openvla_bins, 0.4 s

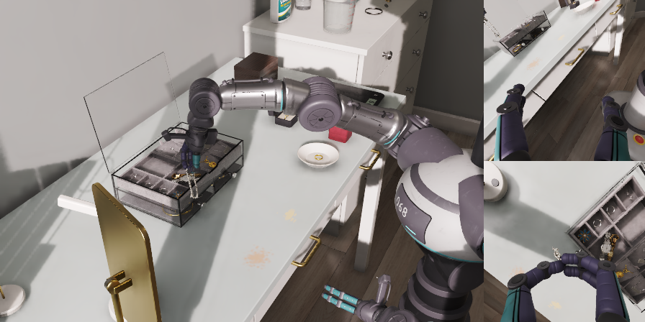R -111 18 1122, -23 81 54, -35 -59 73, 0, tips 0 -6 84, 8 3 85, -8 3 85. L 197 248 973, -32 -10 94, 90 28 33, 83, tips 0 50 96, 8 -49 97, -8 -49 97. Camera 809, -1 -83 -56

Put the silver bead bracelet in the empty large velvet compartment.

99 96 158 124 122 181 0 128 128 128 128 128 128 128 128 128 128 128 128 128 128 128 255 128 128 128 128 128 128 128 128 128
